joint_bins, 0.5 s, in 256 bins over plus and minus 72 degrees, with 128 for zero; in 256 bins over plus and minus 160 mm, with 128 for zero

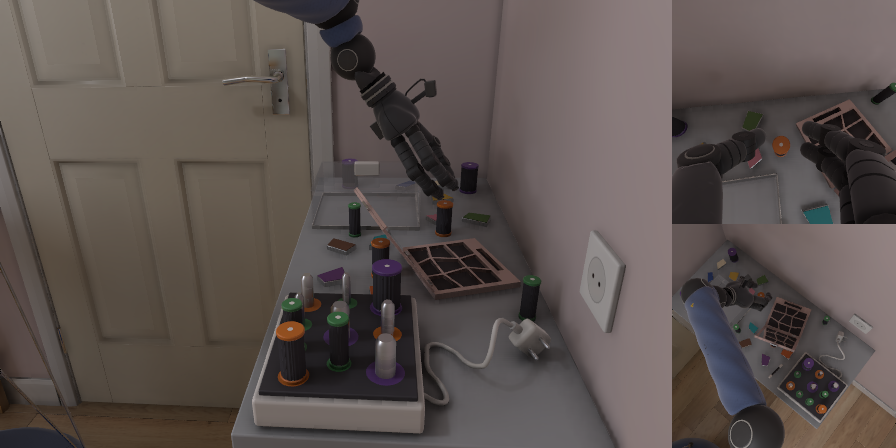R joints 105 -1 -115 73 -69 -16 -91, 1012 112 112, 60 -16 -78, -27 -96 0, 46, tips 0 -35 177, 15 33 179, -15 33 178. Torso joints 570. Base. Camera 833 -799 441, -2 91 -41, 100 0 -3

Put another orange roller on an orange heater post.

127 127 128 127 128 128 128 76 128 128 128 128 128 128 128 128 128 128 128 128 128
